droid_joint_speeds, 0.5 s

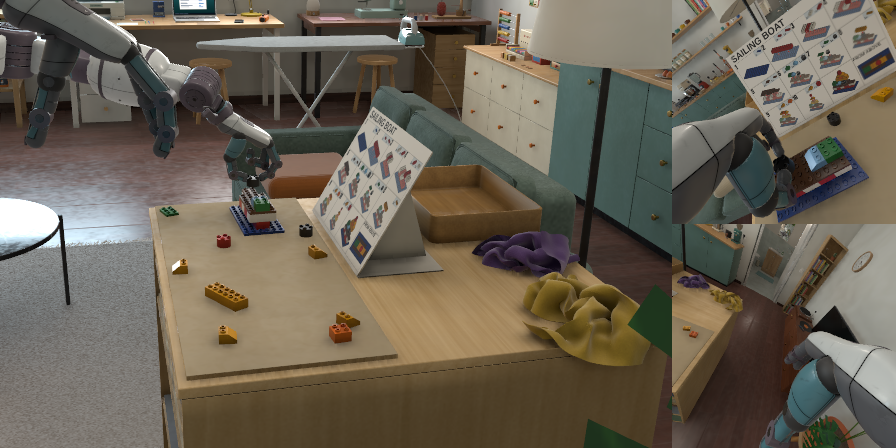R joints 107 66 -47 113 -102 101 -141, 633 -366 485, -1 -1 -100, 100 0 -1, 119, tips 21 -14 152, 30 130 154, 6 130 155. L joints 85 84 -73 91 67 -48 35, 687 689 105, 0 0 -100, -95 -33 0, 13, tips 24 -34 133, 27 -79 136, 9 -56 78. Torso joints 492. Base. Camera 909 -1314 736, -1 94 -35, 100 2 2

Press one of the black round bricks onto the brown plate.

[0.00, 0.00, 0.00, 0.00, 0.00, 0.00, 0.00, 0.00, 0.000, 0.000, 0.000, 0.000, 0.000, 0.000, 0.000, 0.000, 0.000, -0.01, -0.01, 0.00, -0.02, 0.01, 0.02, -0.02, 1.00, 0.000, 0.000, 0.000, 0.000, 0.000, 0.000, 0.000, 0.000, 0.000, 0.000, 0.000, 0.000, 0.000]
